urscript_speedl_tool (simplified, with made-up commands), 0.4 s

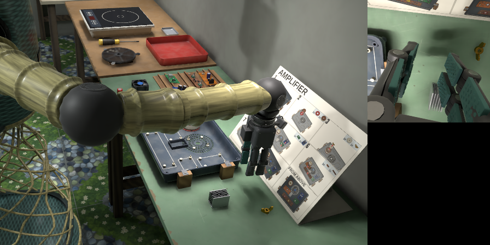R 253 725 899, -1 100 1, 19 1 -98, 40. Base. Camera 822, 4 55 83, 100 -8 0

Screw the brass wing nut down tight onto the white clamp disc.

speedl(in_tool([0.066, 0.206, 0.044, 0.00, 0.00, 0.11]), a=5)
rq_move(163)
set_base([0.000, 0.000, 0.000])
